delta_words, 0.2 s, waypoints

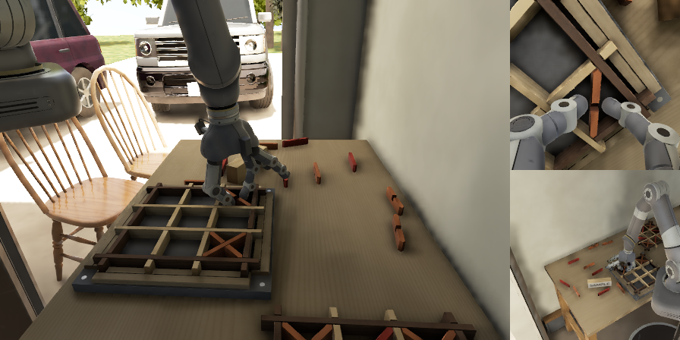R -50 350 591, 7 99 7, 75 -10 65, 16, tips 0 -21 176, 30 122 159, 0 19 178, -30 121 160. Base. Camera 396, -1 44 90, 100 3 0

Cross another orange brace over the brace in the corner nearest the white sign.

R right 3 up 21 away 2 cw 1 open 1t500499500i500502498m500500500r500503498 B500500500
